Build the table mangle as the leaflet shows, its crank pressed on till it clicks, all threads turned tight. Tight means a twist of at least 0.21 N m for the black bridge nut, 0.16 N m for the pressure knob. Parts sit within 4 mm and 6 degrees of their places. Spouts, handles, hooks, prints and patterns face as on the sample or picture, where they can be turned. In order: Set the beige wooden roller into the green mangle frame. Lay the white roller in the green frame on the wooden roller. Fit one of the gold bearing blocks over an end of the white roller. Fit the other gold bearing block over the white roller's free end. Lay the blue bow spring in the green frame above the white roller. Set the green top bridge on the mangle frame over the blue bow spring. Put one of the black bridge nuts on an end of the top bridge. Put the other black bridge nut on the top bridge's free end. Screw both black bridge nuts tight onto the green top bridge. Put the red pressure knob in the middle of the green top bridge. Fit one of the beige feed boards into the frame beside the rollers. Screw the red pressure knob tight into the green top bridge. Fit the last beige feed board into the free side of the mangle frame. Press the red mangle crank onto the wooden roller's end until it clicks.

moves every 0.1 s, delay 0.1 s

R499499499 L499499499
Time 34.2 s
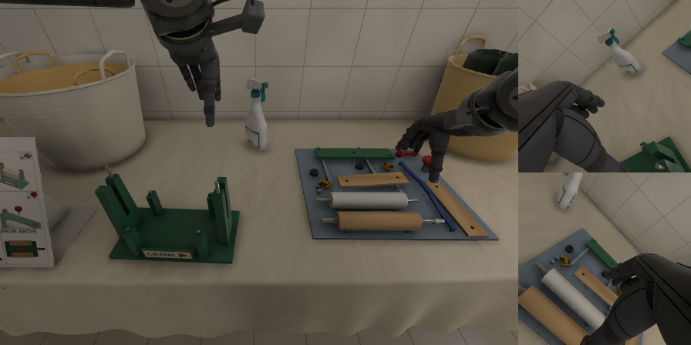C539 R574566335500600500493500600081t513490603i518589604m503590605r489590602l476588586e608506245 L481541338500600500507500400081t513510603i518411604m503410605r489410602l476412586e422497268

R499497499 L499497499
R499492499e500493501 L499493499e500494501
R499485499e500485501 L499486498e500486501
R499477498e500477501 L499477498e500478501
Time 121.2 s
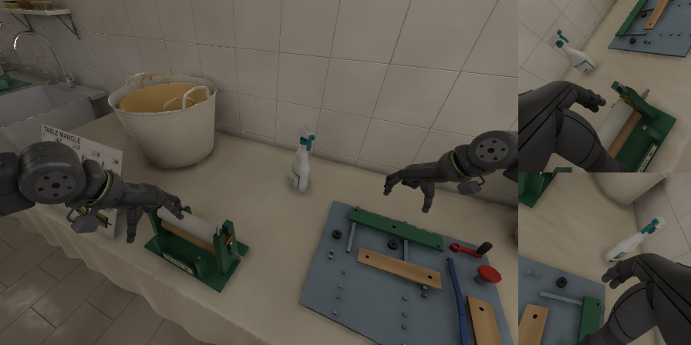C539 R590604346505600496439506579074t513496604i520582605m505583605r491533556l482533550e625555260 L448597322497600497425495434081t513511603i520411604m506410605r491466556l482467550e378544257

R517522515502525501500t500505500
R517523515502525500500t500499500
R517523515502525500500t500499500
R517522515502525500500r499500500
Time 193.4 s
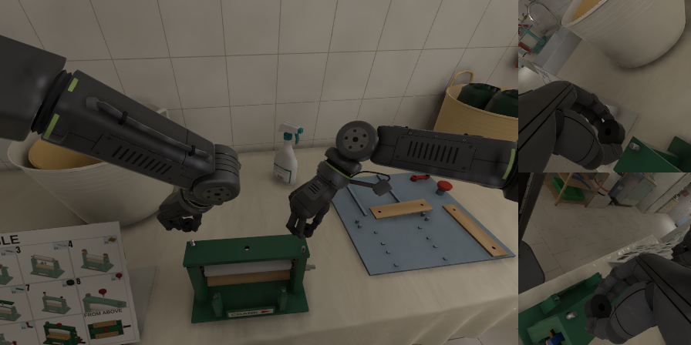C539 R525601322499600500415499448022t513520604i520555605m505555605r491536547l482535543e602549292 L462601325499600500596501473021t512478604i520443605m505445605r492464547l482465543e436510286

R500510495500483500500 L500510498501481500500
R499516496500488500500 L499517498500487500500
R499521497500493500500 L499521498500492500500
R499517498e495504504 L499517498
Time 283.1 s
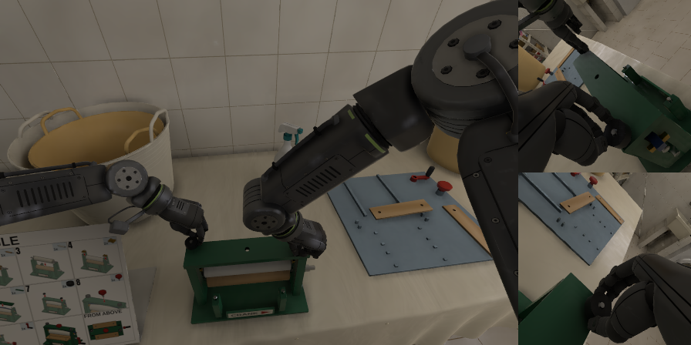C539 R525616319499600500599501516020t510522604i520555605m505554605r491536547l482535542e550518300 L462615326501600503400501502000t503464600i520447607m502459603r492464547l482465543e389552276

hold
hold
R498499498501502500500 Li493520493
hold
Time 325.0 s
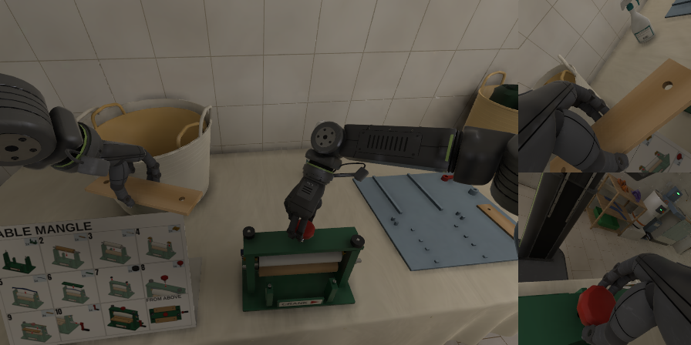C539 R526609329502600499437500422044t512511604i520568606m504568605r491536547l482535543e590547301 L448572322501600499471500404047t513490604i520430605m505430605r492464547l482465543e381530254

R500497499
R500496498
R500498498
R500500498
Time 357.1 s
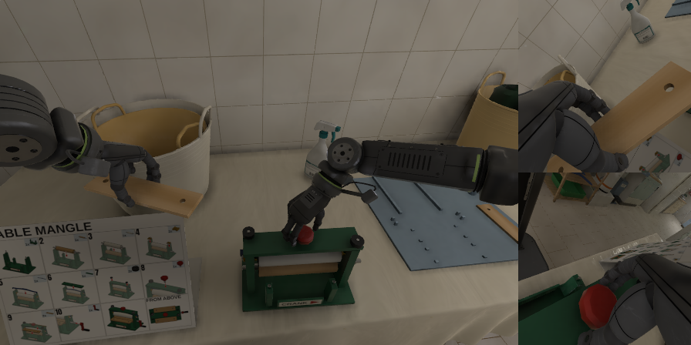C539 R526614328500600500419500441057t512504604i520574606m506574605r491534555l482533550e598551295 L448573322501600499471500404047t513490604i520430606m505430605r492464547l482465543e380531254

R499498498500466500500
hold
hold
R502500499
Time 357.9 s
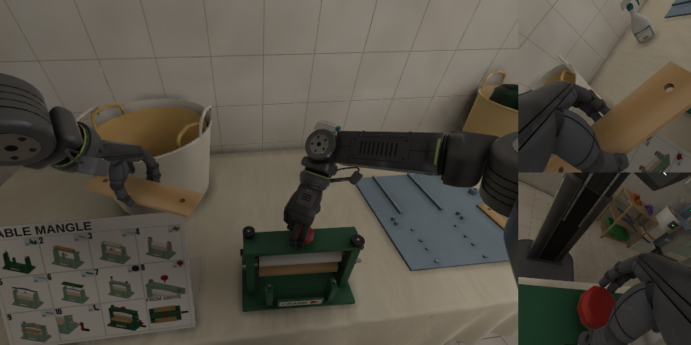C539 R526613328500600500448500414054t512506604i520572606m506572605r491534555l482533550e587548302 L448572322501600499471500404047t513490604i520430606m505430605r492464547l482465543e381530254

Rt500505500i500496500m500495500
R501499499500502500500t501500500i500495500m500495500
Rt500499500i500495500m500498500
R501499499501502500500t500502500i500499500m500499500
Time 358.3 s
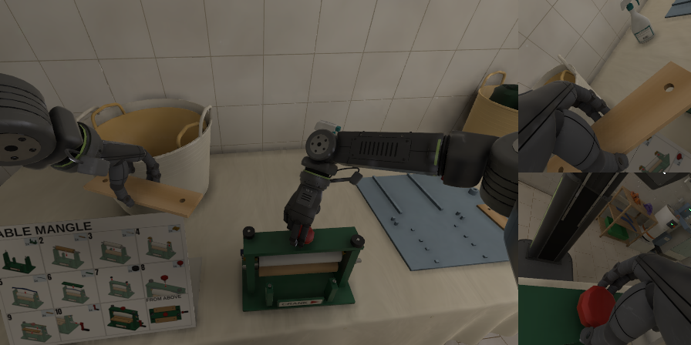C539 R526613328500600499447499415047t512508605i520568606m505567605r491534555l482533550e588548302 L448572322501600499471500404047t513490604i520430606m505430605r492464547l482465543e381530254

R501500499501502500500t501511499i499497499m500496499r500500499l500500499
R501500499500509500500t501519498i499493499m500492498r500500497l500500498
R501500499500529500500t502522496i499490498m499489497e519498489
R501499499500550500500i499490499l501500498
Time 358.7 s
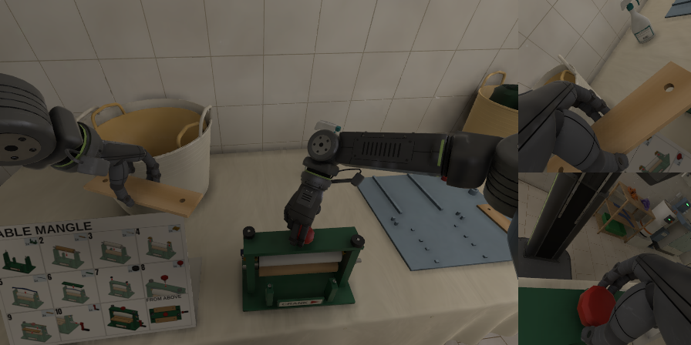C539 R526613328500600500442500419044t512510604i520567605m506567605r491534554l482533549e589548302 L448572322501600499471500404047t513490604i520430606m505430605r492464547l482465543e381530254

R501499499500565500500t503522496i499488498m499488497r500500498l501500498e540489471
R501499499500571501500r500500498 Li498510499m501509499
R501500499500572501500r500500498l500500498e534486469
R501500499500569501500e524481474
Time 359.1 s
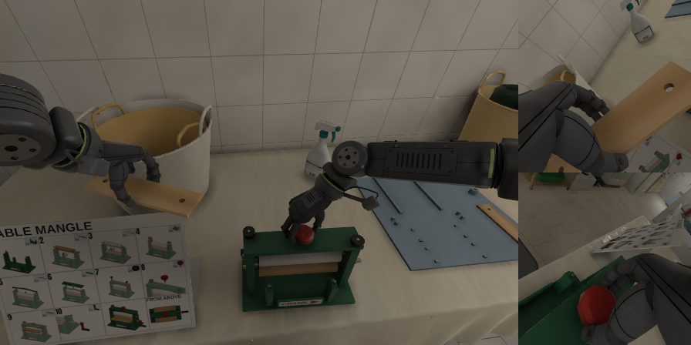C539 R526613329502600500403502476043t512511604i520567605m505567605r492534551l483533546e600545294 L448572322501600499471500404047t513490604i519430606m505430605r492464547l482465543e381530254

R501499499501562502500t502521496r500500498l500500498e510473482
R501499498500554502500e503478489
R500499497500548502500e505495493
R500499497500543501500t501521496r500501498l500501499e507513497
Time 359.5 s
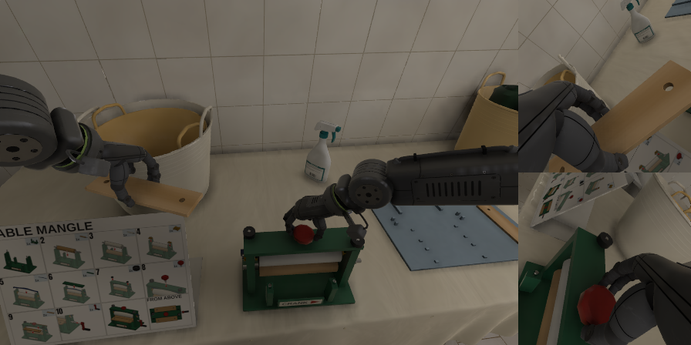C539 R526614329501600499410501544043t513511604i520567605m505567605r492534549l482533544e606538287 L448572322501600499471500404047t512490604i519430606m506430606r492464547l482465543e381530254

R500499498501540501500
R501499499502537500500
R501499499502536500500
R500499499501535500500
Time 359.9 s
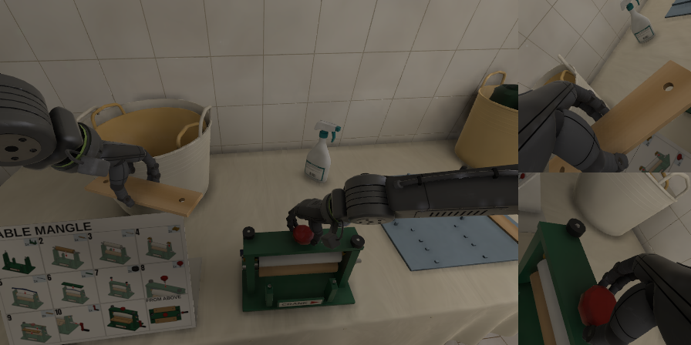C539 R526613328500600499438501579043t511512604i520567605m504567605r492535548l482534543e607542286 L448572322501600499471500404047t512490604i519430606m506430606r492464547l482465543e381530254

R500499499501535500500
R501499499501535500500
R501499499501535500500e477497519
R500499499500535500500
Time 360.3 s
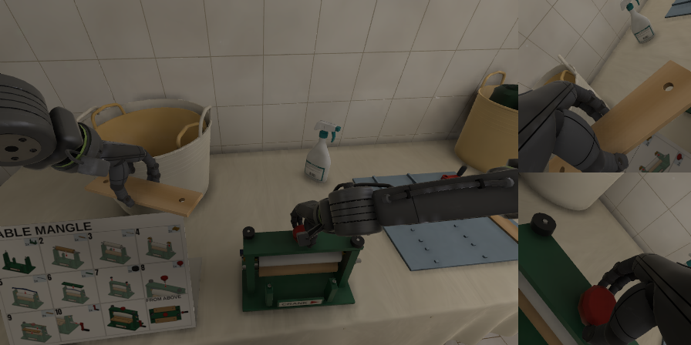C539 R526613328499600499474500596043t512512604i520567605m505567605r492535548l482534543e604545290 L448572322501600499471500404047t512490604i519430606m506430606r492464547l482465543e381530254

R500499499500535499500e470487521
R500499499500535499500e464482521
R501499499500535499500e460475519
R500499498500534499500e457472516
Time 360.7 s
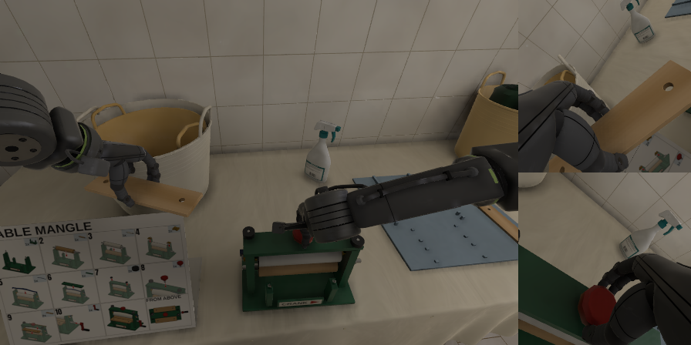C539 R526614328499600499513501599043t512511604i520567605m505567605r492535548l482534543e595542296 L448572322501600499471500404047t512490604i519430606m506430606r492464547l482465543e381530254

R501499499501535499500e454468513
R501498499501535499500e452467510
R501498499501534499500e453470507
R501498498500528499500t506521496m500487497r500501499l500501499e463478504
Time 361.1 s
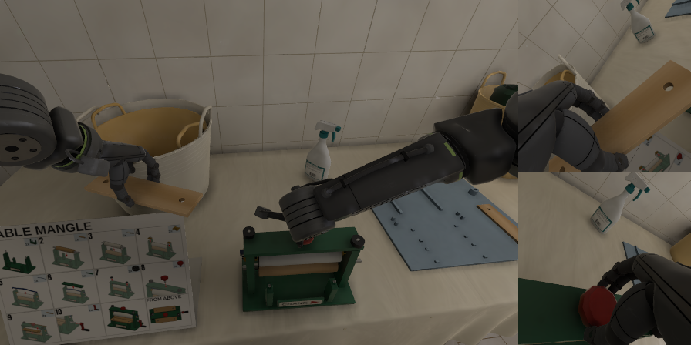C539 R526614328499600500550501587043t509512604i521567605m505568605r492535548l482534543e581532301 L448572322501600499471500404047t512490604i519430606m506430606r492464547l482465543e381530254

R501499498500496500500e506505500
Rt509521496i497488499e518512499
hold
hold
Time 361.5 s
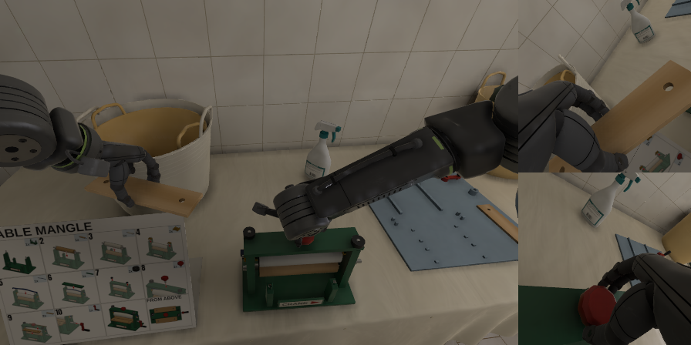C539 R526614328499600500553501585043t512511604i520567605m505567605r492535547l482535543e577530301 L448572322501600499471500404047t512490604i519430606m506430606r492464547l482465543e381530254

hold
Rt503521496r500501500
hold
Lt502481497i500510499m499510498
hold
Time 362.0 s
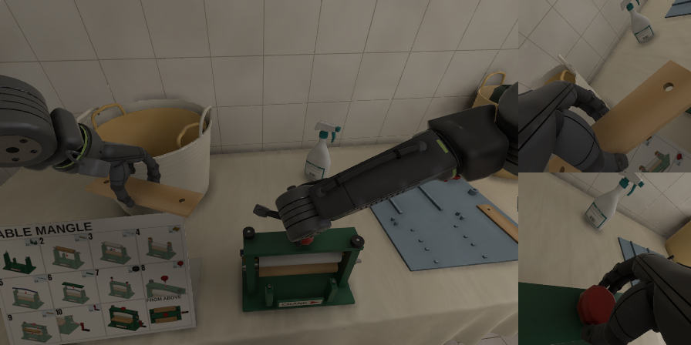C539 R526614328499600500551500586043t513511604i519567606m505567605r492536547l482535543e579531301 L448573322501600499471500404047t512490604i519430606m506430606r492464547l482465543e381530254

hold
hold
R500500499500504500500e492494500
R500500499500508500500e486490501
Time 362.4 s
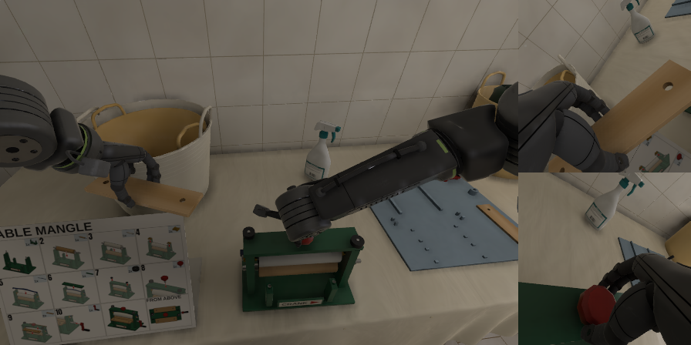C539 R526614328499600500551501586043t513511604i519567606m505567605r492536547l482535543e579531301 L448573322501600499471500404047t513490604i520430606m505430605r492464547l482465543e380530254

R500499499500508500500t502521496
hold
hold
Rt506521496i499488498
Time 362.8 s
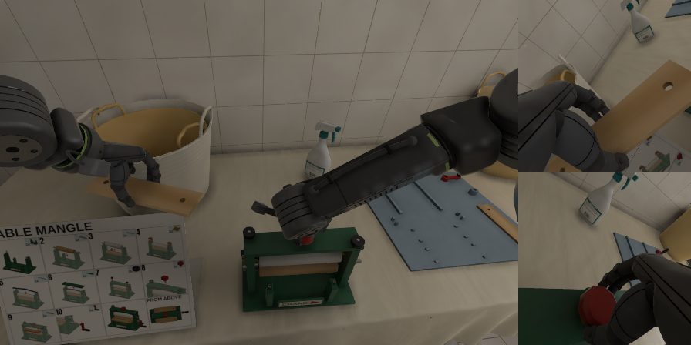C539 R526614328499600500557500582043t510511604i520567606m505567605r492536547l482535543e576528301 L448573322501600499471500404047t513490604i520430606m505430605r492464547l482465543e381530254

hold
R500499498500501500500
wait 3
Rt507522496
hold
hold
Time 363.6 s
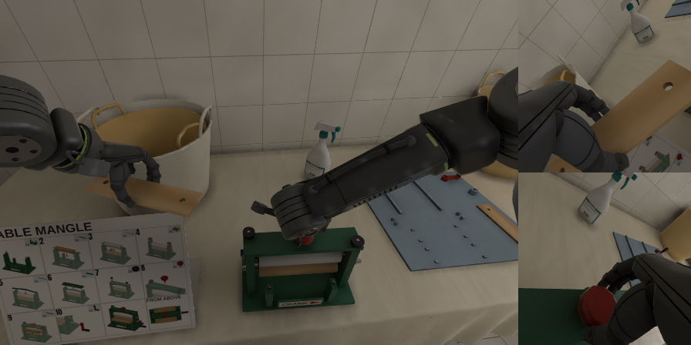C539 R526614328499600500557500582043t511511604i520567605m506567605r492536547l482535543e575528301 L448573322501600499471500404047t513490604i520430606m505430605r492464547l482465543e381530254

hold
hold
hold
Rt508522496i498488498
Lt500481496m500509498
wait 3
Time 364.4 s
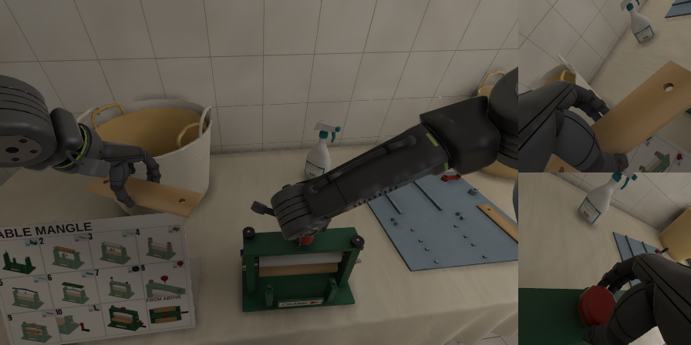C539 R526614328499600500557500582043t511511604i520567605m506567605r492536547l482535543e575528301 L448573322501600499471500404047t512490604i520430606m505430605r492464547l482465543e380530254

R500500499500507500500e490493500
R500499499500512500500e483490500
R500499499500511500500
Rt509522496
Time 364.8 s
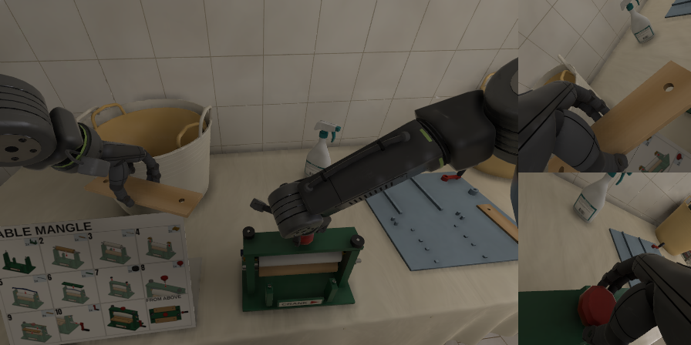C539 R526613329499600500564500577043t511511604i520567605m506567605r492536547l482535543e572525301 L448572322501600499471500404047t512490604i520430606m505430605r492464547l482465543e381530254

hold
hold
hold
hold
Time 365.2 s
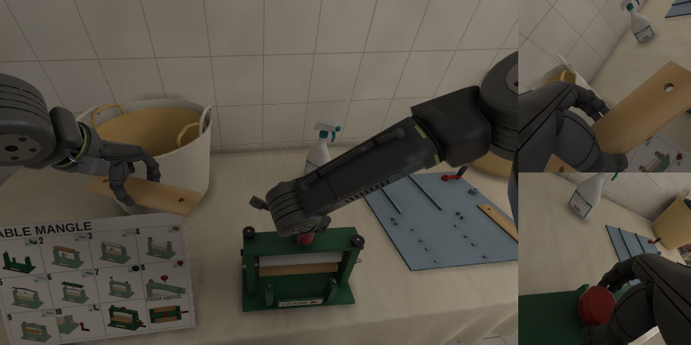C539 R526613328499600500565500576043t512511604i520567605m506567605r492536547l482535543e571525301 L448572322501600499471500404047t512490604i520430606m505430605r492464547l482465543e381530254

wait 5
Rt510522496i497488498
hold
hold
Lt502481497
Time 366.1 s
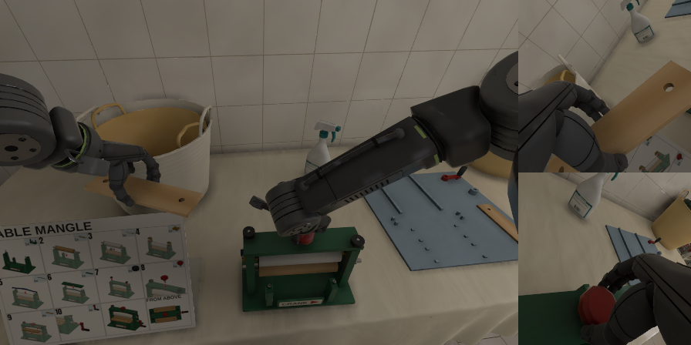C539 R526613329499600500565501576043t514511604i520567605m506567605r492536547l482535543e571525301 L448572322501600499471500404047t512490604i520430606m505430605r492464547l482465543e381530254

hold
Rt506522496m499487497
hold
hold
hold
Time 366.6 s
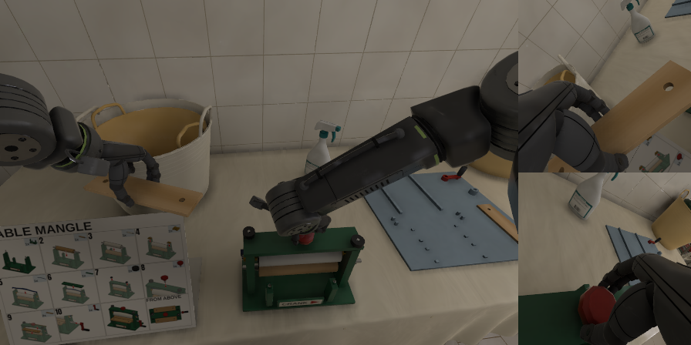C539 R526613329499600500565501576043t514511604i519567605m505567605r492536547l482535543e571525301 L448572322501600499471500404047t513490604i520430606m505430605r492464547l482465543e381530254

hold
hold
hold
hold
Rt505522496i499489499
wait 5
Rt504521496
hold
hold
hold
hold
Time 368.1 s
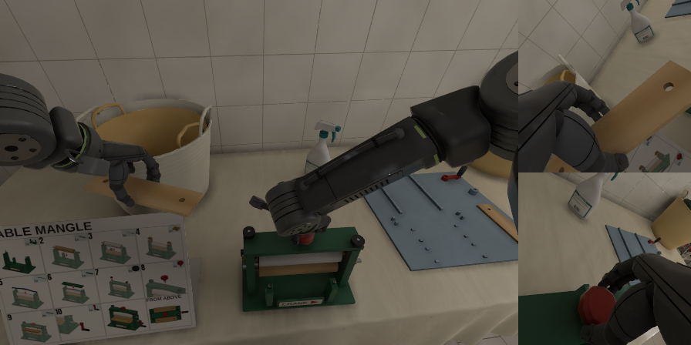C539 R526613329499600500565500576043t513511604i520567606m505567605r492536547l482535543e571525301 L448572322501600499471500404047t513490604i520430606m505430605r492464547l482465543e381530254

hold
hold
hold
hold
hold
Rt503521496
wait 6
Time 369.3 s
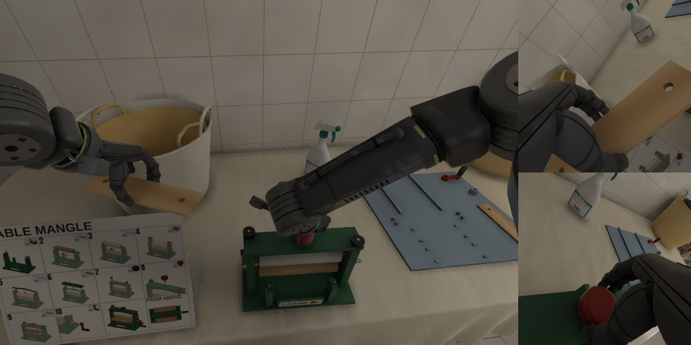C539 R526613329499600500565500576043t513511604i520567606m505567605r492536547l482535543e571525301 L448572322501600499471500404047t513490604i520430606m505430605r492464547l482465543e381530254

hold
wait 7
Rt501513498i499493499m500492498
Rt500502500i500499500m500499500
Rt500499500i500501500m500501500
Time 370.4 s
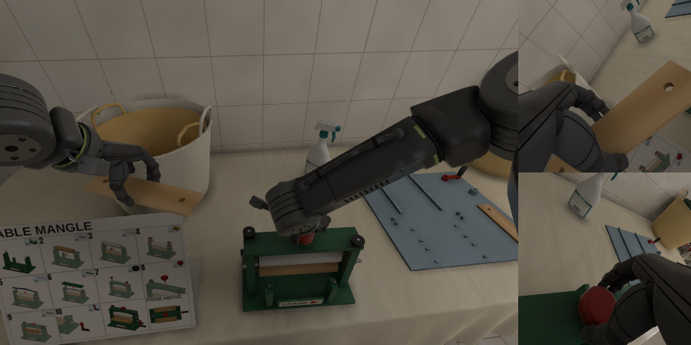C539 R526613328499600500565500576046t512510604i520568606m505568605r492536547l482535543e571525301 L448572322501600499471500404047t513490604i520430606m505430605r492464547l482465543e381530254

Rt500499500i500501500m500501500
Rt500498500i500502500m500502500
Rt500498500i500502500m500502500
Rt500493500i500507500m500507500r500499502l500499502
Rr500498503
Rm500504500r500498505l501498505
Rl500500503
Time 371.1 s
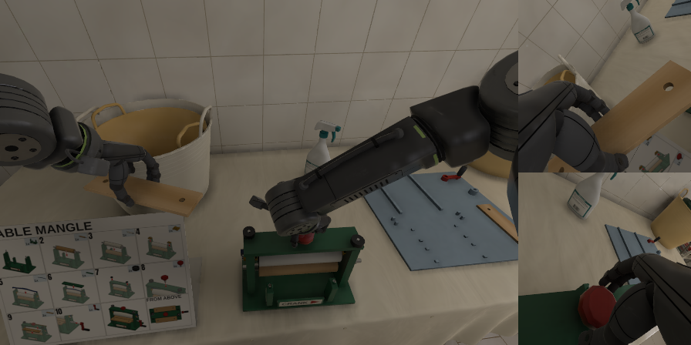C539 R526613329499600500566501576059t512504605i520575606m505575605r492535549l481534544e571525302 L448572322501600499471500404047t513490604i520430606m505430605r492464547l482465543e381530254

R501495499l500500502e498494498 L506500499500499500500
R500485500500499500500r500500502l500500501e496482492 L519504500499497501500
R502474500500497500500l500500501e497470484 L535510501498494501500
R509467501500492500500r500500502l500500501e508467478 L549516502496492501500
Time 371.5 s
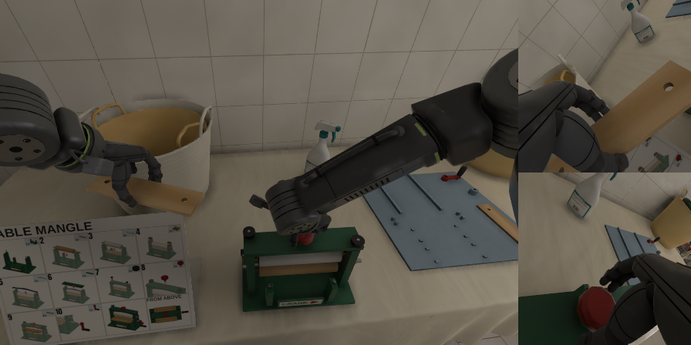C539 R526612329499600500565501576062t512502604i520576606m505576605r492534553l482534547e571523301 L450573322501600499472499404047t513490604i520430606m505430605r492464547l482465543e382529255

R518468502500488500500l500500501e524473475 L558520503496490501500
R528477502500483500500r500500502l501499502e539485475 L562523503496489501500
R534486502500479500500e549495474 L563525503496489501500
R537492502500477500500e555504473 L562528503496489501500
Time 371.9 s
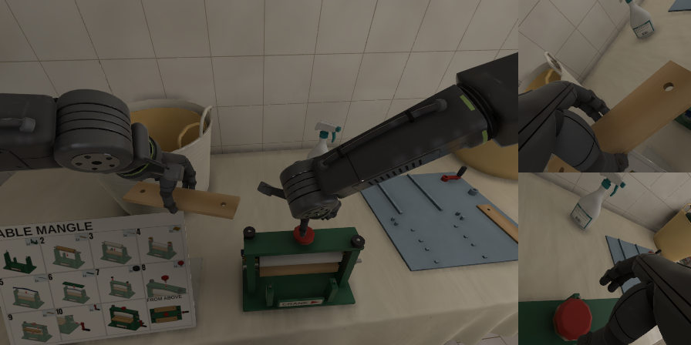C539 R530602329499600500556501583062t512502604i520576606m505576605r492534555l482533549e577514293 L467579323500600494482494402047t513490604i520430606m505430605r492464547l482465543e395521270

R537494502500476500500e561515471 L561530503496489501500
R537494502500476500500e564525468 L558532503496490501500
R537494501500476500500e565533464 L554532503497490500500
R537494502501476500500e562539460 L547529502497492500500
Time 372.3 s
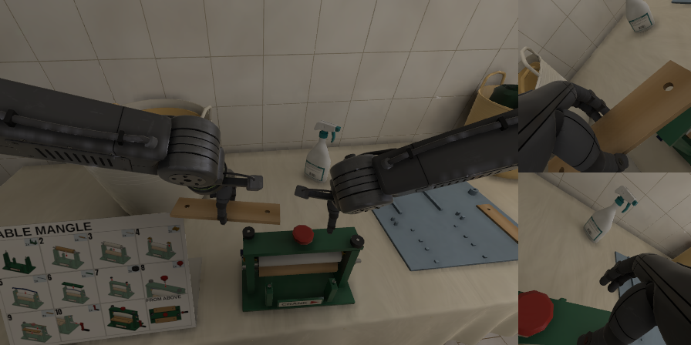C539 R542600330499600499532501595062t512502604i520576606m505576605r492534556l482533550e596517283 L486589325499599489495489401047t513490604i520430606m505430605r492464547l482465543e416518285

R534495501501477500500e554542460 L536522501498494500500
R529495501501480500500e543541464 L520513499
R522496500501484499500e530534472 L508505499
R513497500e517522484
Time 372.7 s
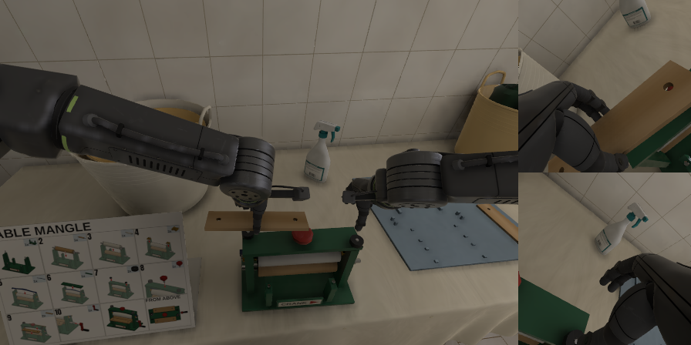C539 R553598331499600500506501600062t512502604i520576606m505576605r492534556l482533550e614530270 L499597325499599486502486401047t513490604i520430606m505430605r492464547l482465543e431521293

hold
hold
hold
hold
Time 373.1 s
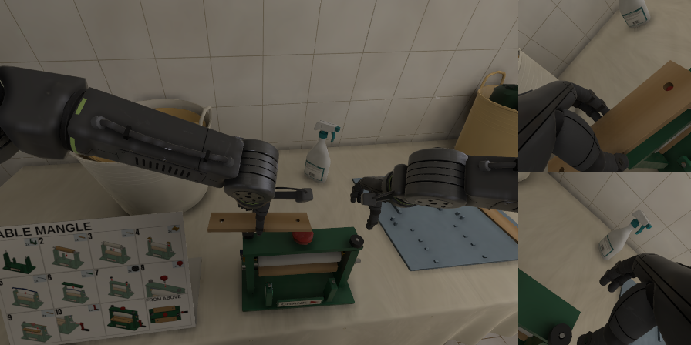C539 R557598332500600500498500600062t512502604i520576606m505576605r492534556l482533550e619536266 L500598326499599486503486401047t513490604i520430606m505430605r492464547l482465543e432522293

hold
hold
R498499498 L498499499
R497498498 L497499499
hold
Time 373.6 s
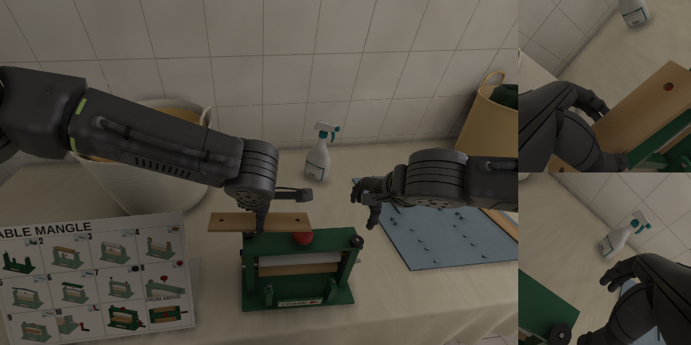C539 R557598332500600500498500600062t512502604i520576606m505576605r492534556l482533550e619536266 L500598326499599486503486401047t513490604i520430606m505430605r492464547l482465543e432522293

hold
R499499499
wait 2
B502498501
B510491502
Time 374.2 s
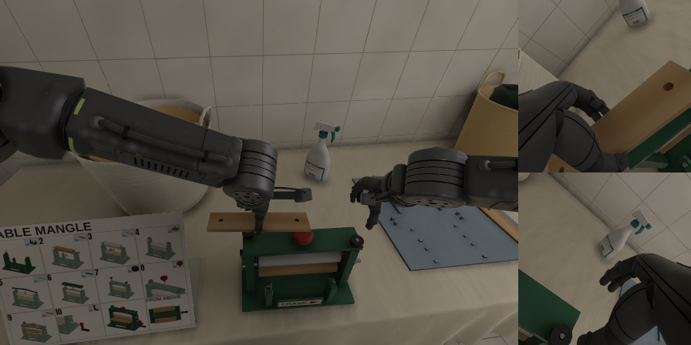C539 R557598332500600500498500600062t512502604i520576606m505576605r492534556l482533550e618536266 L500598326499599486503486401047t513490604i520430606m505430605r492464547l482465543e431522293

B521480505
B532471508
R504503504499500501500 B537467509
B536468508
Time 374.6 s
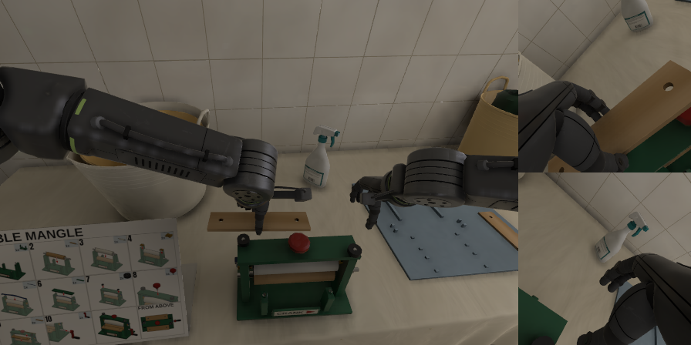C539 R557597333500600501498499600062t512502604i520576606m505576605r492534556l482533550e620536268 L500597327500599486503486401047t513490604i520430606m505430605r492464547l482465543e433522295

B528474506
B517484504
hold
hold
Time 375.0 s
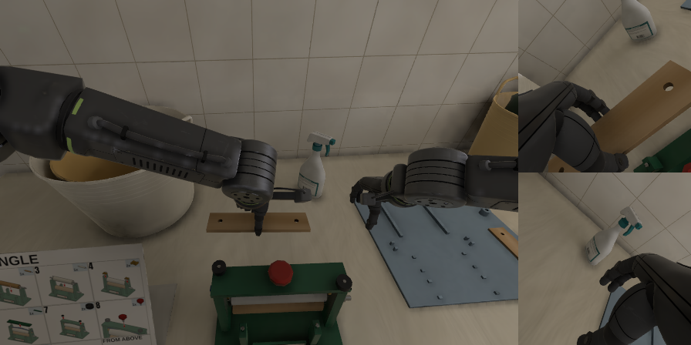C540 R556598330499600499498501600062t512502604i520576606m505576605r492534556l482533550e617535263 L499598324499599485503485401047t513490604i520430606m505430605r492464547l482465543e429521290

R497498497
hold
hold
hold
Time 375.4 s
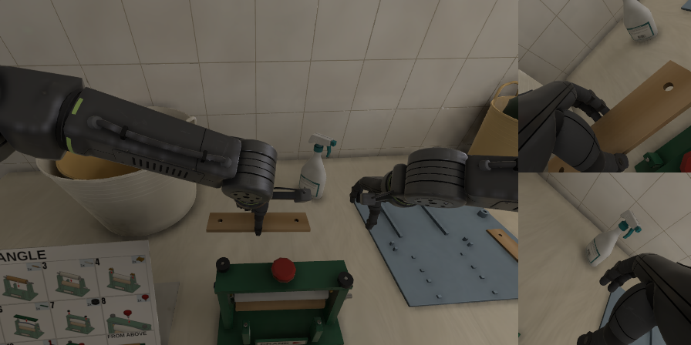C539 R557597332500600500498500600062t512502604i520576606m505576605r492534556l482533550e619536267 L500597326500599486503486401047t513490604i520430606m505430605r492464547l482465543e432522294

hold
hold
hold
hold
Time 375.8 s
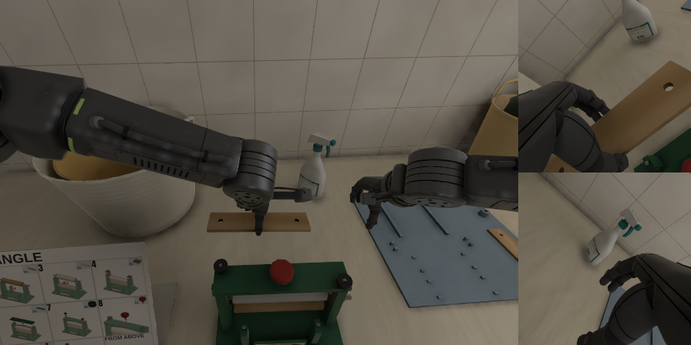C539 R557598332499600500498500600062t512502604i520576606m505576605r492534556l482533550e618536266 L500598325499599486503486401047t513490604i520430606m505430605r492464547l482465543e431522293

hold
L513498498
L525497497499500500500
L532505503495500499500t500481498
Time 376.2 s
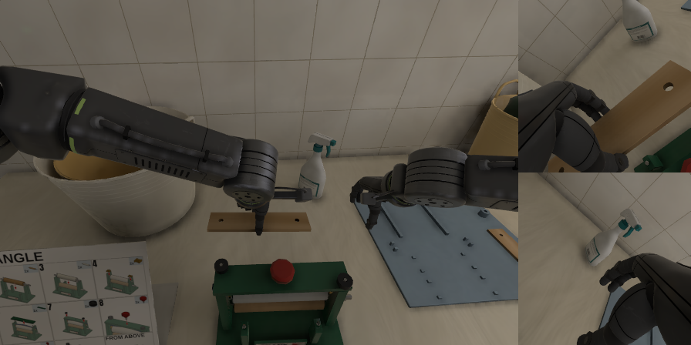C539 R557598332499600500498500600062t512502604i520576606m505576605r492534556l482533550e619536266 L501597325499599486503486401047t513490604i520430606m505430605r492464547l482465543e432522293

L529517512490499498500
L519532521485499497500
L508544525482499496500
L501554520483499497500e509548516
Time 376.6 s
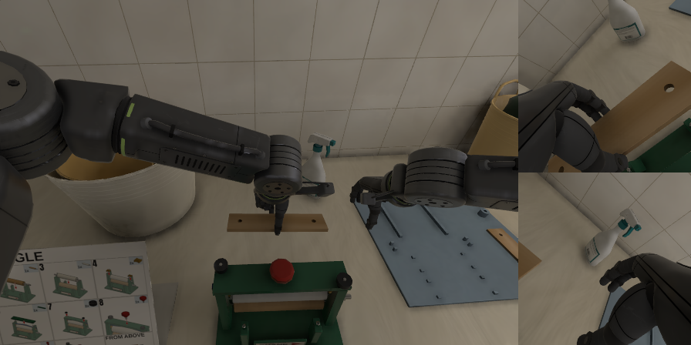C539 R557598332499600500498500600062t512502604i520576606m505576605r492534556l482533550e618536266 L510602329501597476503476403047t512490605i520431606m505430605r492464547l482465543e440528298

L498559510486500497500e509545513
L498558499490500498500e508539509
L499554492493500499500
L499544488
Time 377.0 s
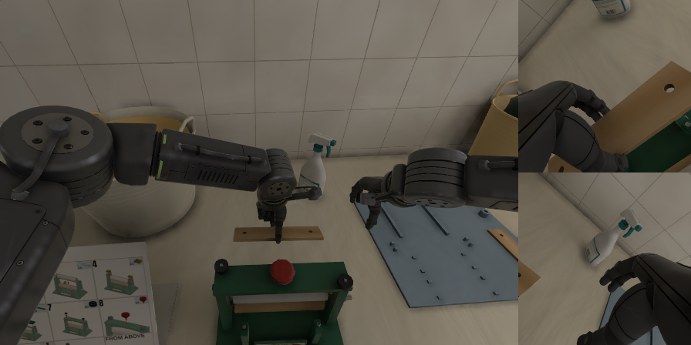C539 R557598331499600500498500600062t512502604i520576606m505576605r492534556l482533550e619536266 L511620332503591459503459409047t512490605i520431606m505430605r492464547l482465543e444543302

L499534487497500500500t502480497
L499526486e501519502
L499521486e496520501
L499514489e497516501
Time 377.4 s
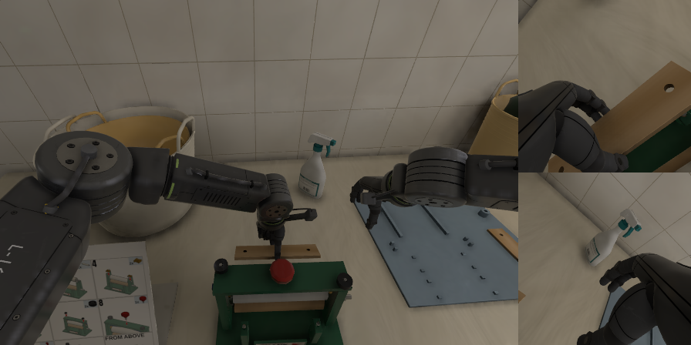C539 R557598332499600500498500600062t512502604i520576606m505576605r492534556l482533550e618536266 L511633329504589455503455411047t512490605i520431606m505430605r492464547l482465543e445551303

L499507493e496510500
hold
hold
hold
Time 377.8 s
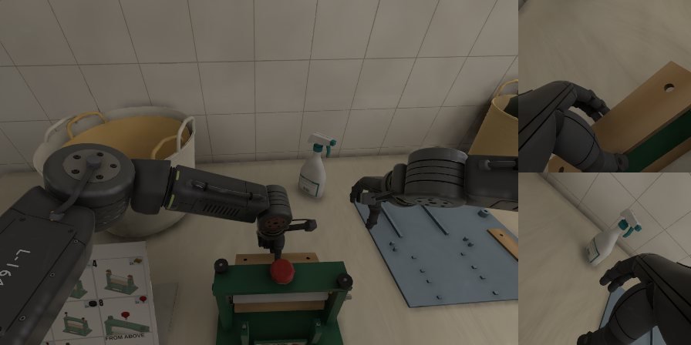C539 R557598332499600500498500600062t512502604i520576606m505576605r492534556l482533550e618536266 L511637326504589455503455411047t512490605i520431606m505430605r492464547l482465543e444555304

L499503495499499500500
L499507491
L499509490499499500500
L499508491
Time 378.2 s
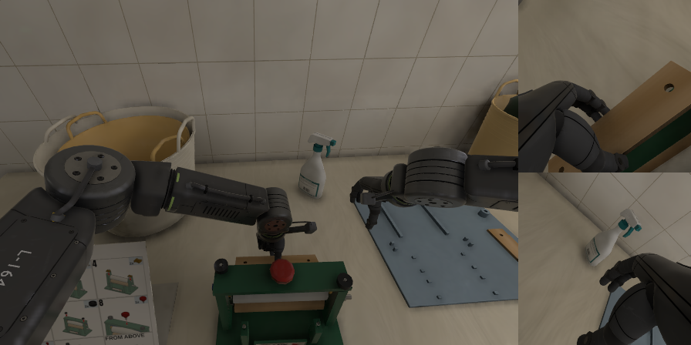C539 R557598332499600500498500600062t512502604i520576606m505576605r492534556l482533550e618536266 L511638325504589454503454411047t512490605i520431606m505430605r492464547l482465543e444555304

L499506493
L499504494
L499503496
L499503498
